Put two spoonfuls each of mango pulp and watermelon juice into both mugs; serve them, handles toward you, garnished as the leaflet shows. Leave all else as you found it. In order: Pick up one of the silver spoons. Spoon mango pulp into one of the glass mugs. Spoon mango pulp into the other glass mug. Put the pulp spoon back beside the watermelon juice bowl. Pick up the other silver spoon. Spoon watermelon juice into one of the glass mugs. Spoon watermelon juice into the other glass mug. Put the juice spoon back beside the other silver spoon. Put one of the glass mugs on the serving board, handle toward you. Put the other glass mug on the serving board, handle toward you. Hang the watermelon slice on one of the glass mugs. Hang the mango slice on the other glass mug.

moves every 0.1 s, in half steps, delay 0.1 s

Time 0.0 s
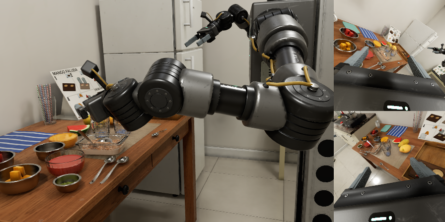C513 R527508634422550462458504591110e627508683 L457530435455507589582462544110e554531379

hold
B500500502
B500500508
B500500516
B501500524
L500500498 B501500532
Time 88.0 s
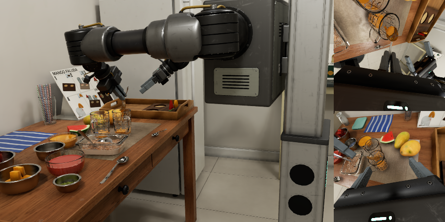C513 R467554598420560497496500600104e571509641 L451556567541577549533438571007e441501474

hold
hold
hold
hold
hold
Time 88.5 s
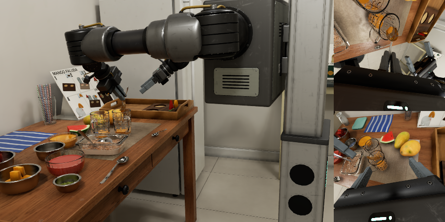C513 R467554598420560497496500600104e571509641 L451556567541577549533438571007e441501474

hold
hold
hold
hold
hold
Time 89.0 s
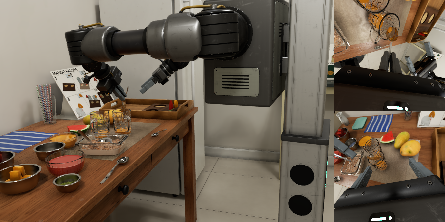C513 R467554598420560497496500600104e571509641 L451556567541577549533438571007e441501474

hold
hold
hold
hold
hold
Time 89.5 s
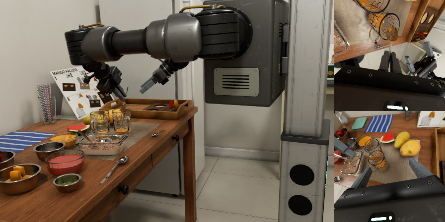C513 R467554598420560497496500600104e571509641 L451556567541577549533438571007e441501474

hold
hold
hold
hold
hold
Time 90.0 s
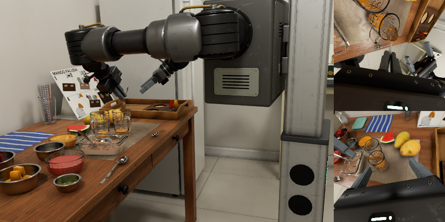C513 R467554598420560497496500600104e571509641 L451556567541577549533438571007e441501474

hold
hold
hold
hold
hold
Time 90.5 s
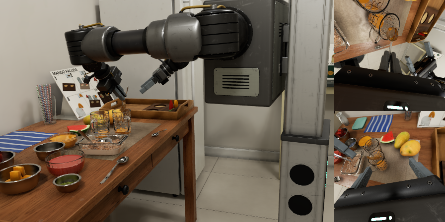C513 R467554598420560497496500600104e571509641 L451556567541577549533438571007e441501474

hold
hold
hold
hold
hold
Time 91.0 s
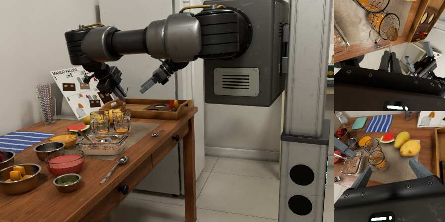C513 R467554598420560497496500600104e571509641 L451556567541577549533438571007e441501474

hold
hold
hold
hold
hold
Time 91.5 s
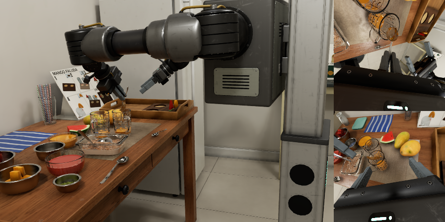C513 R467554598420560497496500600104e571509641 L451556567541577549533438571007e441501474

hold
hold
hold
hold
hold
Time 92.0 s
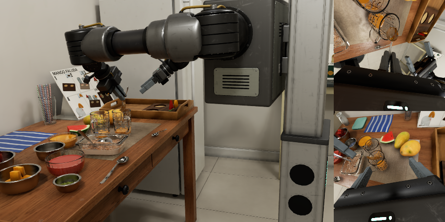C513 R467554598420560497496500600104e571509641 L451556567541577549533438571007e441501474

hold
hold
L505502495506508520500
L508508492511516540500
L511512488517520557500
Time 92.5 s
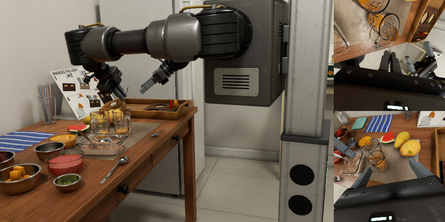C513 R467554598420560497496500600104e571509641 L451557567539578549536439570007e441501473

L509514488520522564500
L507514487521524567500
L505516489519526566500
L500518490519526568500
L498518489521524567500
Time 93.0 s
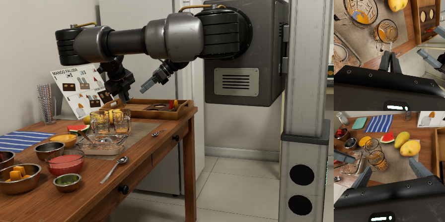C513 R467554598420560497496500600104e571509641 L453560564505582557576460550007e437501464

L500516482522526565500
L506514466519526558500e488520454
L520508439513524540500e482516434
L536502416508522520500
L546500400503522505500
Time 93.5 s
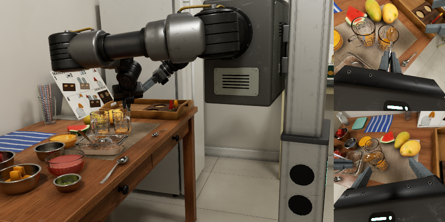C513 R467554598420560497496500600104e571509641 L454564559481569570595496530007e435505455

L545500395500522500500
L536500391498524500500
R499502498 L524500387498524500500
R491508486500504498500 L507500382499522498500
R482520471500510498500 L489500380497522497500e523498347
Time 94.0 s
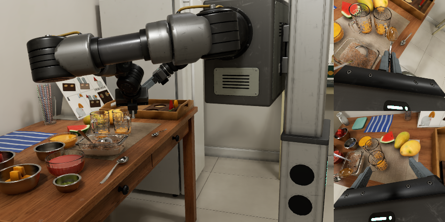C513 R467554598420560497496500600104e571509641 L464564534491567574599502511007e433507428

R470530454501516496500 L470502382497522497500e535486348
R464542444499520496500 L459502386496522499500
R459544439499522496500 L452504388498520500500
R463546440499522494500 L450506390498518500500
R469534450501518496500 L446516397499514498500
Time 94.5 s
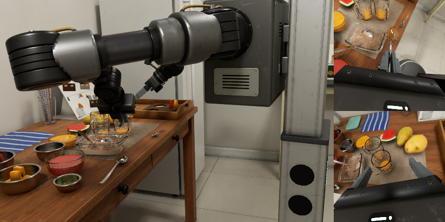C513 R460562587422562507509500600104e551513634 L458564503506569573600501491007e441505392

R476524464500512498500 L441526408498510500500
R488512481500506498500 L444534432498506500500
R497506495 L452544452
L463568475e502516500
L474594490
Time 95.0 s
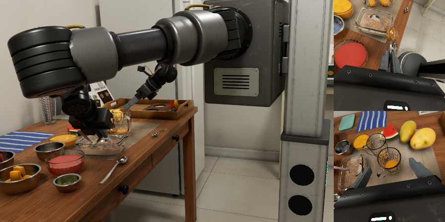C513 R455567578425564514518500598104e536514626 L445571482512569571598500483007e452505375

L486604505
L496600516
L503574515
L504548511
L503532505
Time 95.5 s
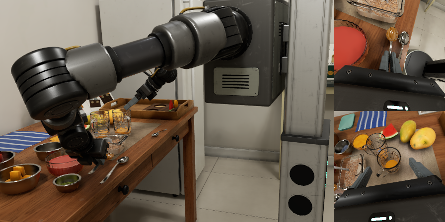C513 R455568579425564514518500598104e536514626 L441594483513569571598500482007e449515381

L502526500500500500520
L500516498
hold
hold
hold
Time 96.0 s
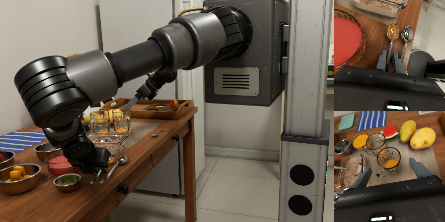C513 R455568579425564514518500598104e536514626 L441599483512569571598500483024e449518382

hold
hold
hold
R484516500 L500482502
R469530503 L505464503500500500503
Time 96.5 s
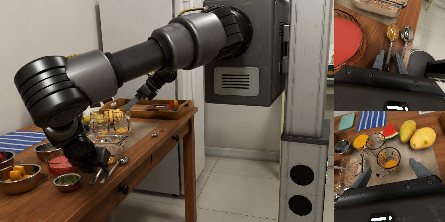C513 R455568579425564514518500598104e536514626 L441599483512569571598500483027e449518382

R460538505 L527458506500508500500
R462534505e494520488 L549464511500516500500
R462532505 L555478513500518500500
R462530505500500502500 L547490511500514500500e491492510
R464530506 L527498506500510500500e491492510
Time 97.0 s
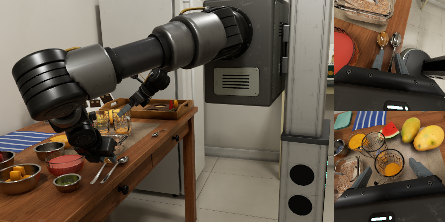C513 R446575580425565514519500598104e535520624 L449591485518569570597500475030e449515381

R468526507 Le497498503
R480516506
L502500500
R500500498
R500500500500500500460
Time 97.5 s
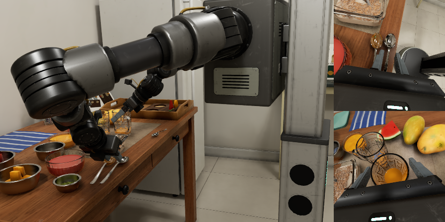C513 R440581581425564514519500598104e533523622 L452591486521569569596500471030e448514383

R500500500500500500460
R500500500500500500460
hold
hold
hold
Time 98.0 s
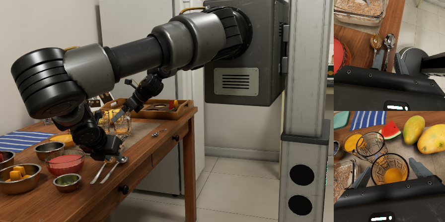C513 R440581581425564514519500598104e533523622 L452591486521569569596500471030e448515383

hold
hold
R500500500500500500460
R500500500500500500490
R500500500500500500490
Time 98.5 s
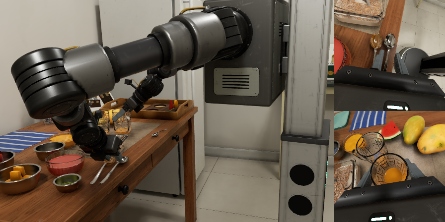C513 R440581581425564514519500598081e533523622 L452591486521569569596500471030e448515383

R500500500500500500490
R500496500
R502474499
R503450497
R513426489500496500500
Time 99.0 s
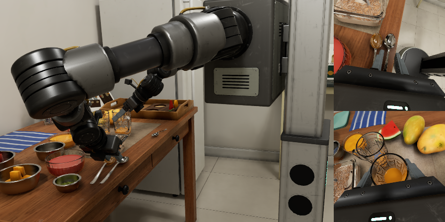C513 R440580581425564514519500598081e533522622 L452591486521570569596500471030e448515383

R526418477500492500500
R543426465502486500500
R554442455500482500500
R554458455500482500500
R544466463500486500500
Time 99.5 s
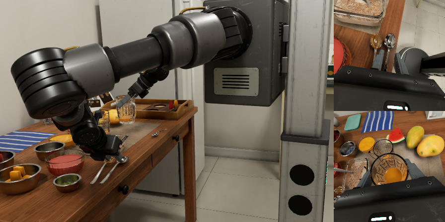C513 R448564575424564508510500599081e533513624 L452591486521569569596500471030e448515383

R525480479500492500500
hold
hold
hold
hold
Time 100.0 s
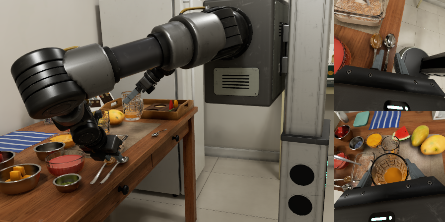C513 R453560570424565503504500600081e533510625 L452591486521569569596500471030e448515383

hold
hold
hold
hold
hold
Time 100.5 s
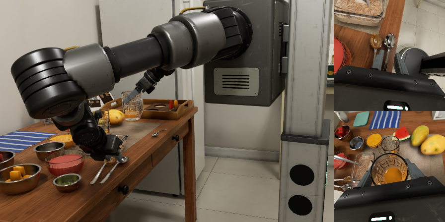C513 R453560570424565503504500600081e533510625 L452591486521570569596500471030e448515383

L500502500
Re500496502 L501514502
L501528506
L501532506500498498500
L501528504
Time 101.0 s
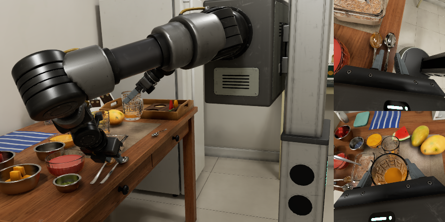C513 R453560570424564503504500600081e533510625 L452594487521570569596500471030e448516384

L501524502500500500500
L502520500
L500512500
hold
hold
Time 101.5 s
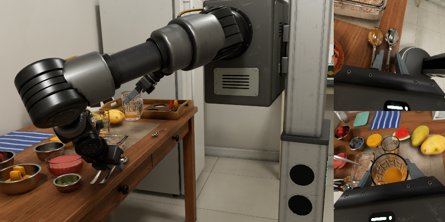C513 R453560570424565503504500600081e533510625 L452599487521569569596500471030e447519386

L500498498500500500470
hold
hold
hold
hold
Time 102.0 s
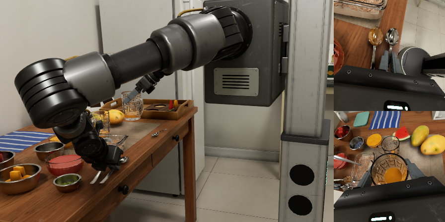C513 R453560570424565503504500600081e533510625 L452599487521569569596500471007e447519385

hold
hold
hold
L500474498
R501498496 L499446496498498500500
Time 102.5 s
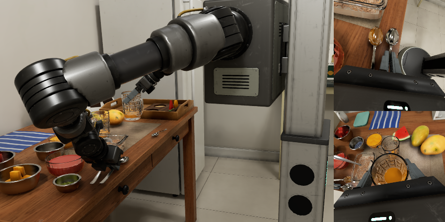C513 R453560570424565503504500600081e533510625 L452599487521569569596500471006e447519385

R503496478500494502500 L498416483496494501500
R502496455500488502500 L495406470491490502500
R502496431500482500500 L474408461489486504500
R500496412500480500500e454496467 L452422460487482501500e512442474
R501496400500476500500e452496460 L425448468487482501500
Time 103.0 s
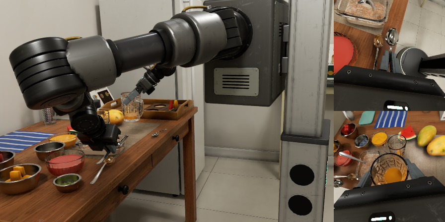C513 R453560562423564497497500600081e530511623 L450581482515573567597500478006e450509378

R500498395500474500500e452500458 L405472474487482501500
R497498397500474500500 L398488480487484501500
R495500396500474500500 L395492484489484502500
R489500397500474500500 L397496484489484502500
R485502398500476500500 L405498486487484501500
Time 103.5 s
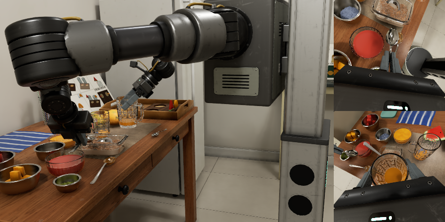C513 R453560537426564481476500597081e518512612 L428573476506580560600499492006e449501379

R480504399500476500500 L428512491483488502500
R478506400500476500500 L455522498481494502500
R471506405500476500500 L480520499
R468506406500478500500 L494506501494498501500
R468508408500478500500
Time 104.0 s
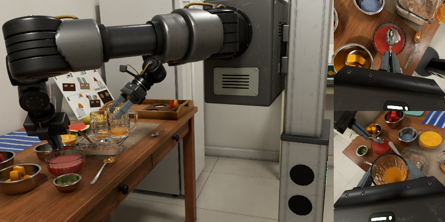C513 R447561512431564467456500590081e508516598 L412576474501586551600499500006e443500387

R471508415500480500500
R476506435500484502500
R482504455500488502500 L502500500
R491500477
hold
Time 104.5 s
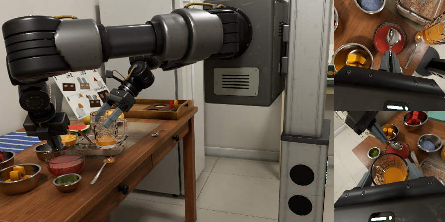C513 R440563493437564457443499582081e502519585 L412576474500587550600499501006e443500388

hold
hold
hold
hold
R502498500
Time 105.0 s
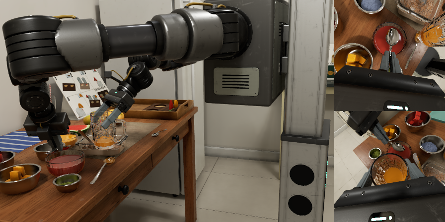C513 R440563492437564456442499582081e502519584 L412576474500587550600499501006e443500388

R497504493 L501506504498500501500
R490512483 L500520510491500502500
R483520476499500498500 L499532514489500502500
R480522473 L499538514492500500500
R483524476 L500538510496500501500
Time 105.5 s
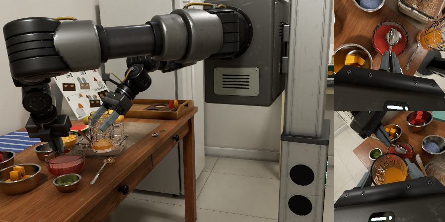C513 R438566489437564456442500582081e501521581 L412580475500589546600500501006e441500391

R489522479 L502534509
R493524486 L502528509498500500500
R494522488 L501524513
R496518493 L500516510
L501508506
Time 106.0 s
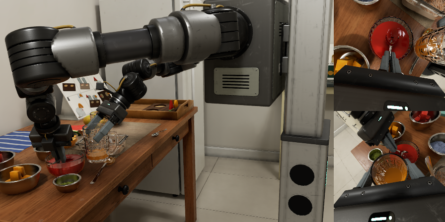C513 R434572485438564456442500582081e500525575 L412588478500590544600500501006e439504396

hold
hold
L502494500522500501500
L502484500564500499500
L500464490574500501500
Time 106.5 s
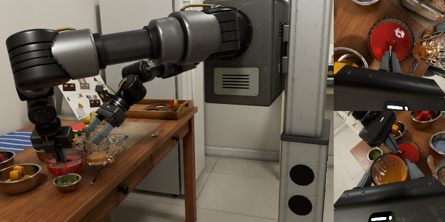C513 R434574484438564456442500582081e500525575 L412589479500588547600500501006e440506395

R501498496 L498436481543500502500
L499426485510500502500
L501436488
L503460488
L500482490
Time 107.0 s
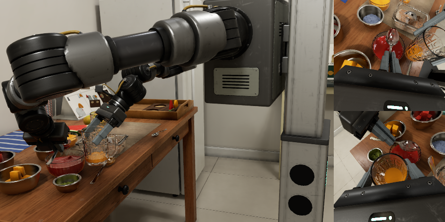C513 R434574484438564456442500582081e500525575 L412576476499570571600500501006e449507379

hold
hold
L501498502
Le498492501
hold
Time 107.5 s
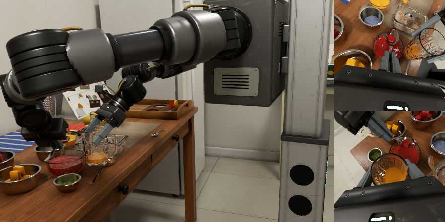C513 R434574484438564456442500582081e500525575 L412574475500570571600500501006e450506378

hold
hold
hold
hold
hold
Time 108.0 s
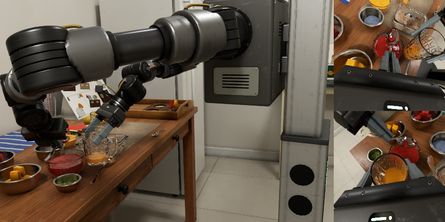C513 R434574484438564456442500582081e500525575 L412574475500570571600500501006e450505378

hold
hold
hold
hold
hold
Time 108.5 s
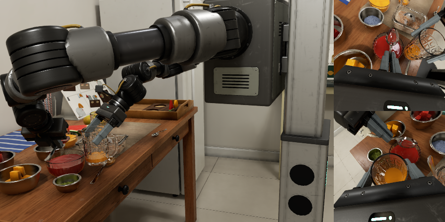C513 R434574484438564456442500582081e500525575 L412574475500570571600500501006e450505378

hold
hold
hold
hold
hold
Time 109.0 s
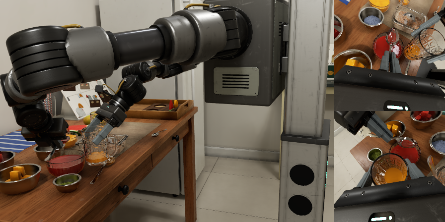C513 R434574484438564456442500582081e500525575 L412574475500570571600500501006e450505378

hold
hold
hold
hold
hold
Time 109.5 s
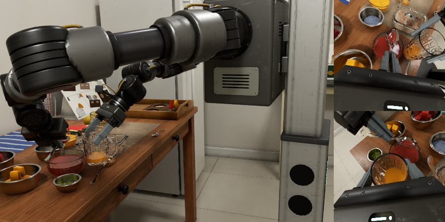C513 R434574484438564456442500582081e500525575 L412574475500570571600500501006e450505378

hold
hold
hold
hold
hold
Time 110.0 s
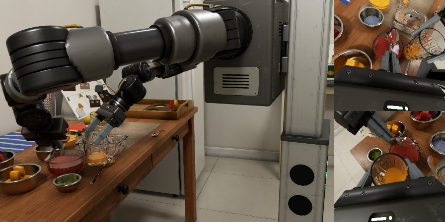C513 R434574484438564456442500582081e500525575 L412574475500570571600500501006e450505378

hold
hold
hold
hold
hold
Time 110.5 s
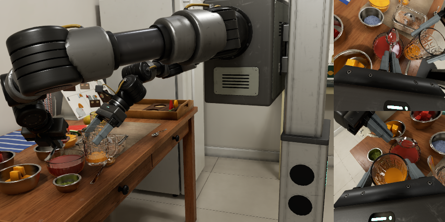C513 R434574484438564456442500582081e500525575 L412574475500570571600500501006e450505378

hold
L502496500500500502500
L504492501
L508484500499500504500
L515474497
